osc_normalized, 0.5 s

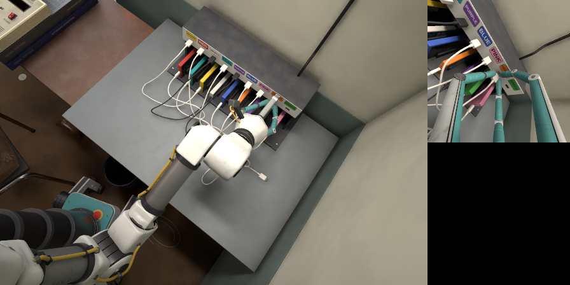R 585 -563 156, 85 -26 -46, -5 -90 42, 13, tips 0 -15 199, 9 5 198, -12 7 200. Base. Camera 180 -464 841, 32 3 -95, 33 -94 8

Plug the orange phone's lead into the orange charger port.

[0.011, 0.008, 0.003, -0.003, 0.057, -0.055, 1.00, 0.000, 0.000, 0.000, 0.000, 0.000, 0.000, 0.000, 0.000, 0.000, 0.000, 0.000, 0.000]
